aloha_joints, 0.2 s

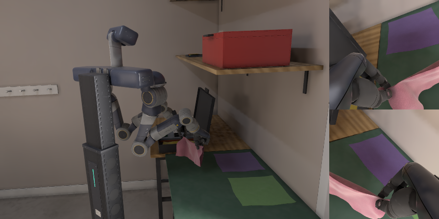R joints 84 -16 -28 136 19 -94 -26, 298 -332 166, 6 14 -99, 92 -40 0, 0, tips 15 36 125, 17 50 125, 6 44 68, -10 42 60, -21 40 54. L joints -43 24 -15 97 -8 -85 36, 371 -161 163, -6 -14 -99, -92 40 0, 0, tips 14 -38 125, 17 -52 126, 6 -45 64, -10 -43 57, -22 -42 52. Torso joints 660. Base. Camera -807 -1072 721, 72 65 -25, 66 -75 -4
[-0.745, 0.413, -0.255, 1.700, -0.144, -1.480, 0.622, 0.00, 0.014, -0.038, 0.125, 0.017, -0.052, 0.126, 0.006, -0.045, 0.064, -0.010, -0.043, 0.057, -0.022, -0.042, 0.052, 1.468, -0.283, -0.486, 2.372, 0.335, -1.643, -0.460, 0.00, 0.015, 0.036, 0.125, 0.017, 0.050, 0.125, 0.006, 0.044, 0.068, -0.010, 0.042, 0.060, -0.021, 0.040, 0.054, 0.660, 0.000, 0.000, 0.000]

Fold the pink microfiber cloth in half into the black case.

[-0.742, 0.406, -0.254, 1.695, -0.144, -1.468, 0.621, 0.00, 0.016, -0.047, 0.122, 0.018, -0.041, 0.123, 0.006, -0.045, 0.065, -0.010, -0.042, 0.056, -0.021, -0.042, 0.051, 1.463, -0.301, -0.481, 2.359, 0.330, -1.617, -0.475, 0.00, 0.015, 0.045, 0.123, 0.018, 0.041, 0.122, 0.006, 0.044, 0.068, -0.010, 0.042, 0.060, -0.021, 0.040, 0.054, 0.660, 0.000, 0.000, 0.000]
